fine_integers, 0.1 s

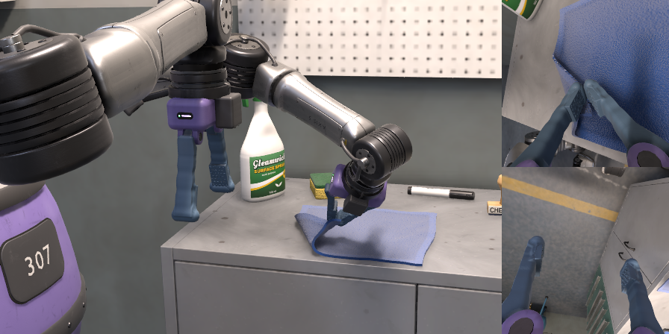R 374 50 220, 0 0 -100, 0 100 0, 100. L 433 504 52, -45 56 -70, 89 31 -32, 0. Camera 709 -754 485, -31 91 -26, 95 32 -3
37353,4980,21992,15,31414,-10,10000,43321,50362,5212,-14860,-18293,-2088,14

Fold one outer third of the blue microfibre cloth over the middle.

37327,4971,22069,17,31419,7,10000,45901,48405,5254,-16452,-18019,-2753,0
